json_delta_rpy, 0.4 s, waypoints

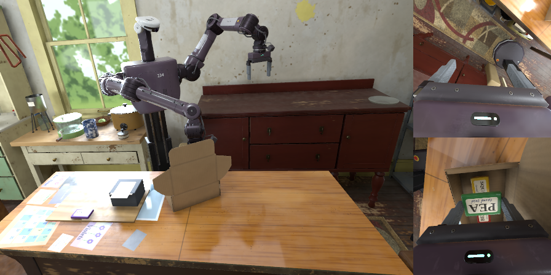R 568 30 115, 0 1 -100, 100 2 0, 79. L 367 486 455, 0 1 -100, 0 -100 -1, 110. Base. Camera 1502 -284 743, -84 33 -42, 39 92 -7

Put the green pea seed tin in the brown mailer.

{"right": {"position": {"x": 1.4, "y": 0.0, "z": -59.0}, "rotation": {"roll": -0.4, "pitch": -0.2, "yaw": 0.1}, "grip": 0.63}, "left": {"position": {"x": 0.3, "y": 2.3, "z": -1.1}, "rotation": {"roll": -0.1, "pitch": 0.1, "yaw": 0.0}}, "base": {"forward": 0.1, "left": 0.0, "turn_left": 0.0}}
